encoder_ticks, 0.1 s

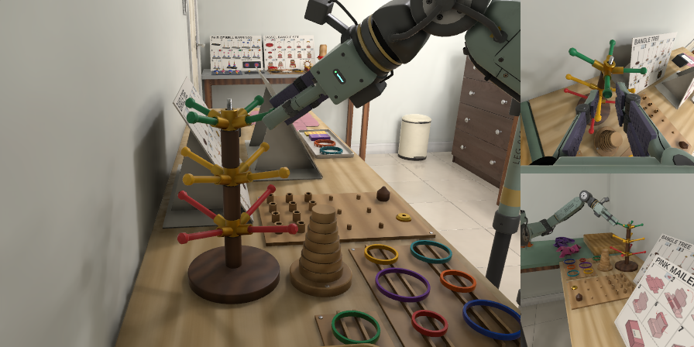R joints -43 81 57 106 76 71 -2, 739 -210 284, 20 -80 -57, -89 -39 24, 28. Torso joints 613. Base. Camera 1105 224 399, -57 -75 -34, -80 60 0
1555,2965,2698,3248,2915,2850,2023,28,613,0,0,2048

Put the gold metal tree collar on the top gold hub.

1518,2982,2699,3308,2916,2868,1950,46,614,0,0,2048
